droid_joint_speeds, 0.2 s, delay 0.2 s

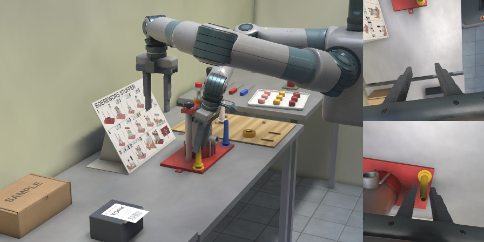R joints 91 0 -109 96 -107 74 -78, 568 112 85, 26 -1 -97, 2 100 0, 31. L joints 121 53 -115 99 -73 87 -51, 598 370 313, 0 0 -100, -100 3 0, 57. Torso joints 700. Camera -261 1982 884, 41 -85 -32, -90 -43 0

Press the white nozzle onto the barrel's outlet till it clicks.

[-0.03, 0.00, 0.00, 0.00, -0.03, 0.01, 0.01, 0.76, -0.02, 0.00, 0.00, 0.01, -0.01, -0.02, 0.01, 0.56, 0.051]
